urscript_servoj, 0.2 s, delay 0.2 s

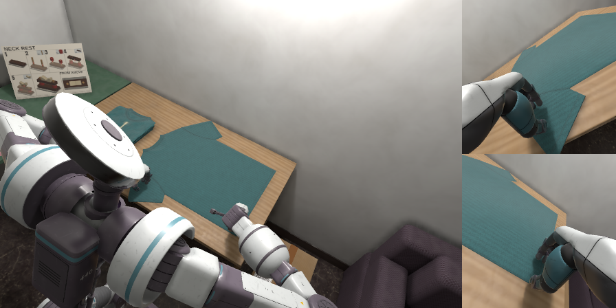R joints 64 70 -73 133 24 -66 73, 531 -251 824, -1 0 -100, 100 2 -1, 41, tips 21 26 153, 29 87 155, 6 87 154. L joints 82 73 -100 143 13 -71 89, 451 233 832, 1 0 -100, -100 -1 -1, 35, tips 22 -30 153, 29 -85 154, 6 -86 154. Torso joints 479. Base. Camera -182 -416 2027, 65 24 -72, 48 -86 15
servoj([1.1228, 1.2158, -1.2678, 2.3210, 0.4110, -1.1476, 1.2735]) # right
rq_move(167) # right
set_thumb([0.021, 0.026, 0.153]) # right
set_index([0.029, 0.087, 0.155]) # right
set_middle([0.006, 0.087, 0.154]) # right
servoj([1.4289, 1.2656, -1.7384, 2.4997, 0.2261, -1.2317, 1.5525]) # left
rq_move(179) # left
set_thumb([0.022, -0.030, 0.153]) # left
set_index([0.029, -0.085, 0.154]) # left
set_middle([0.006, -0.086, 0.154]) # left
set_torso([0.479])
set_base([0.000, 0.000, 0.0000])

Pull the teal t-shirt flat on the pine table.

servoj([1.1212, 1.2150, -1.2683, 2.3200, 0.4083, -1.1472, 1.2749]) # right
rq_move(177) # right
set_thumb([0.021, 0.030, 0.153]) # right
set_index([0.030, 0.086, 0.155]) # right
set_middle([0.005, 0.087, 0.154]) # right
servoj([1.4184, 1.2710, -1.7416, 2.5065, 0.2134, -1.2330, 1.5568]) # left
rq_move(178) # left
set_thumb([0.022, -0.029, 0.153]) # left
set_index([0.030, -0.086, 0.154]) # left
set_middle([0.006, -0.085, 0.154]) # left
set_base([0.000, 0.000, 0.0001])
